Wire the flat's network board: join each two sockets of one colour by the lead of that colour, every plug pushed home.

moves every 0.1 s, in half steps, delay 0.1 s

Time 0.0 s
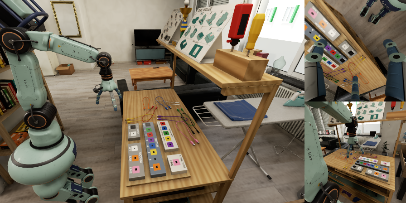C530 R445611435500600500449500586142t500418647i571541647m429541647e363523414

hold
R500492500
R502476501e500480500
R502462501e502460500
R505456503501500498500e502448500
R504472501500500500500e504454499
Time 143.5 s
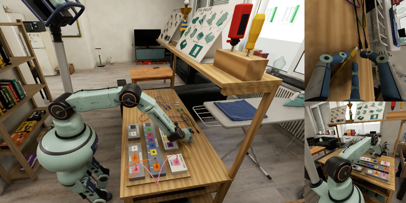C530 R573686446554558561584459464029t500477646i519511647m480511646e478587412

R500500500
hold
hold
hold
hold
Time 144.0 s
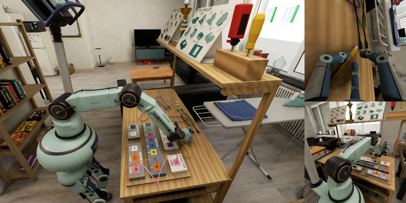C530 R573686446555558561584459464029t500477646i519511647m480511646e478587412

hold
R500504500
R500508500500500498500
R500510500
R500508502
R504506501
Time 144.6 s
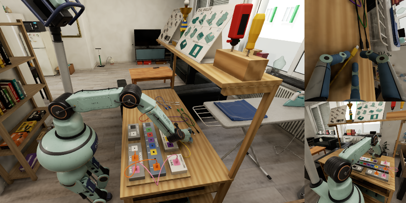C530 R573688446555557561583458464029t500478646i519511647m480511646e479588412

R500500500
Rt500499501
hold
Rt500499501
R500500500
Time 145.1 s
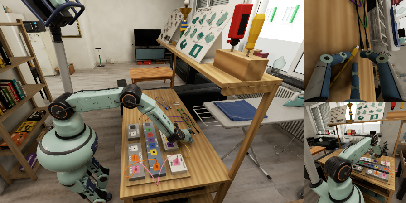C530 R573688446555557561583458464028t500478647i519511647m480511646e479588412

Rt500498501
R500504500t500502500i497498499m502499500
R500508500t500505498i493496497m506496498
R500510500t500505498i493496497
Rt500504499i494497498m506497498
hold
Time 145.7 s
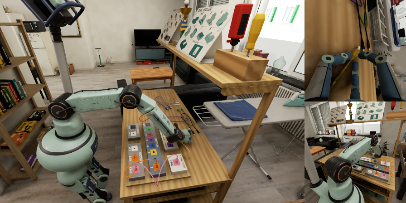C530 R573689446555557561583459464016t500484644i513507644m486508645e479589412

Rt500501500m502499499
Rt500501500i498499499m502499499
Rt500501500i498499500
Rt500501500m501499500
Rt500501500i499499500m501499500
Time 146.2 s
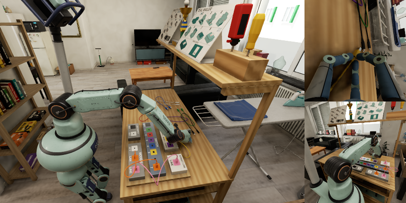C530 R573689446555557561583459464009t500487644i510506644m489507644e479589412

Rt500501500i499499500m501499500
hold
Rt500499501i501501501m499500501
Rt500495502i506504502m495503502
Rt500491502i510506503m492504503
Rt500491502i509505502m492504502
Rt500490502m493504502
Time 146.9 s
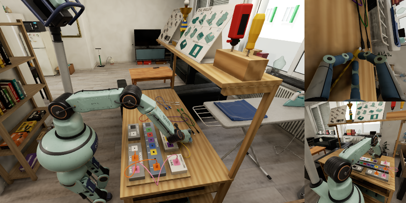C530 R573689446555557561583458464020t500483645i517510646m485509646e479589412

Rt500491502m494503501
Rt500491502m494503501
Rt500491502m494502501
R498502500t500491503m494501502
R498496500t500491503
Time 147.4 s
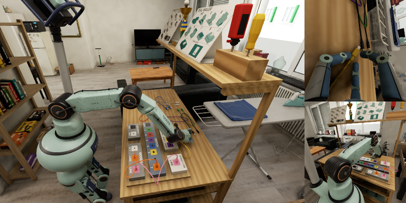C530 R573688446555557561583458464028t500479645i519511646m481513646e479588412

R489474490t500495502i498499499m498499500
R476450477t500503499i494497497m506496497
R478450476t500508497i493496497m509496496
R489472488t500501500i502501501m500501501
R497492497t500499501m497502502
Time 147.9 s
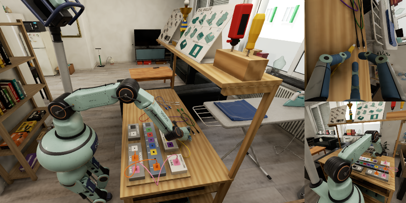C530 R569679442555557561583458463021t500479645i514509644m484510644e476578409

R500498500
hold
hold
hold
hold
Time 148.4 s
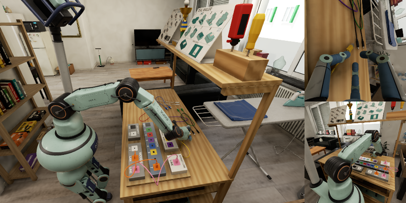C530 R569679442555557561583458464029t500477646i519511646m480512646e476578409

R505502511499496502500
R511502522495494505500
R517508527492492508500
R517512529492492508500
R515520527493492506500
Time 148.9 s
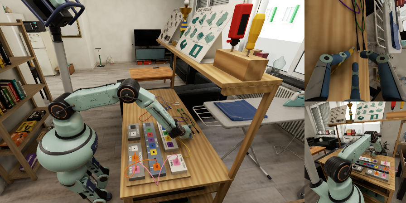C530 R572681448548564561588461471029t500477646i519511646m480512646e477581413

R511526522495494505500
R508524515497498503500
R506516507
R503508503500500500500
hold
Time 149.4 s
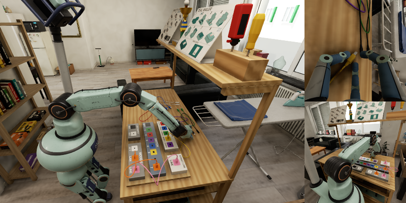C530 R574686451545566560589463474029t500477646i519511646m480512646e479588415

R500500500
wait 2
R500504498
R501510498
R504510499
R502508500
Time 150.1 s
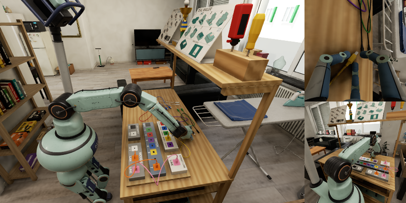C530 R574687450546566560589462474029t500477646i519511646m480512646e479589414

R500508500
R504510499
R500500500
Rt500498501
hold
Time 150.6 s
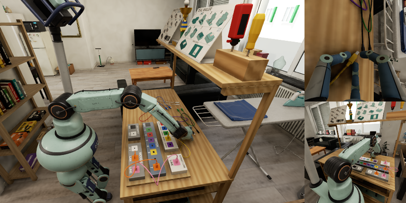C530 R574688450545566560589463474028t500478646i519511646m481512646e479589414

hold
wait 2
R498506500t500500501i499499500m501499500
R498510500t500504499i495497498m505497498
Rt500504498i493496497m507496497
Rt500504498i493496497m507496497
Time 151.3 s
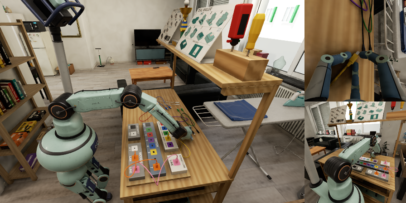C530 R573689450545566560589463474021t500482645i515509645m484510645e479590414

Rt500502500
Ri498499500m503496499
hold
Rt500502500m503495499
Rt500503499
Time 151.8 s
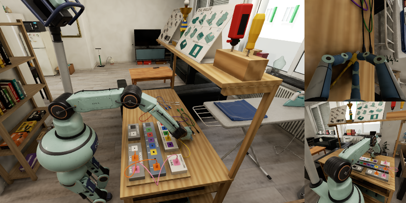C530 R574689450545566560589463474016t500483645i511507644m485510646e479590414

Ri499499499m504495498
R502498500
R502490500
R502478500i500500501m503495498
R500470500t500501500i502501502m501496499
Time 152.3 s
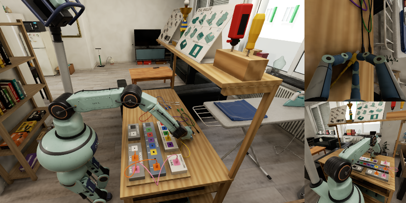C530 R574686450546566560589463474016t500482645i511506643m485510646e479588414

R500476500
R500488500m501496499
hold
hold
hold
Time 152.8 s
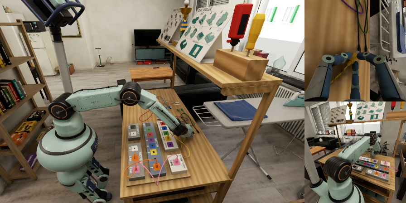C530 R574683450546566560589462474018t500481646i512507645m484509646e478585414

R500498500t500506498i497498498m505495498
R500496500t500507497i495498497m506494497
R500494500t500508497i495497497m507494496
R500494500m507493496
R500492500m507492496
R500494500t500509496i496498498m509490495
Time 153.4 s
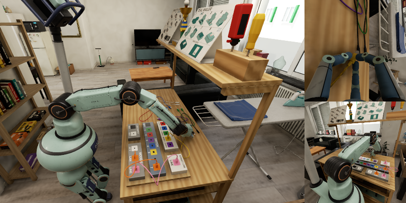C530 R574682450546566560589462474013t500483646i508505643m486510646e478584414

R500496500t500511495i494497498m510489494
Ri494497497
Rt500507497i501501501m501493498
Rt500509496i501500500m502492497
R498498499t500511495i498498499m506490496
